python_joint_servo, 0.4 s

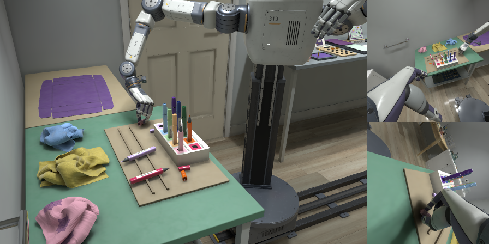R joints 69 110 -119 94 -16 39 33, 259 -571 830, 33 -14 -93, 43 90 1, 3, tips 15 34 125, 16 59 126, 7 43 71, -10 40 63, -21 40 57. L joints -34 133 60 113 145 -55 5, 401 79 1253, -31 -16 -94, -60 80 6, 96, tips 15 12 123, 21 -106 124, 4 -106 125, -13 -107 122, -28 -104 102. Torso joints 727. Base. Camera 1503 -284 1456, -89 -8 -45, -9 100 0
right.servo_j([1.198, 1.928, -2.070, 1.648, -0.275, 0.682, 0.570])
right.gripper.move(0.003)
right.move_thumb(0.015, 0.034, 0.125)
right.move_index(0.016, 0.059, 0.126)
right.move_middle(0.007, 0.043, 0.071)
right.move_ring(-0.010, 0.040, 0.063)
right.move_little(-0.021, 0.040, 0.057)
left.servo_j([-0.598, 2.330, 1.047, 1.968, 2.535, -0.961, 0.087])
left.gripper.move(0.096)
left.move_thumb(0.015, 0.012, 0.123)
left.move_index(0.021, -0.106, 0.124)
left.move_middle(0.004, -0.106, 0.125)
left.move_ring(-0.013, -0.107, 0.122)
left.move_little(-0.028, -0.104, 0.102)
torso.move(0.727)
base.move(0.000, 0.000, 0.000)

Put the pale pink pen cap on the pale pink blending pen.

right.servo_j([0.971, 1.898, -1.680, 1.683, -0.443, 0.815, 1.082])
right.gripper.move(0.000)
right.move_thumb(0.016, 0.040, 0.124)
right.move_index(0.016, 0.051, 0.124)
right.move_middle(0.007, 0.043, 0.068)
right.move_ring(-0.010, 0.041, 0.061)
right.move_little(-0.021, 0.040, 0.055)
left.servo_j([-0.598, 2.332, 1.047, 1.967, 2.536, -0.961, 0.087])
base.move(0.000, 0.000, 0.001)
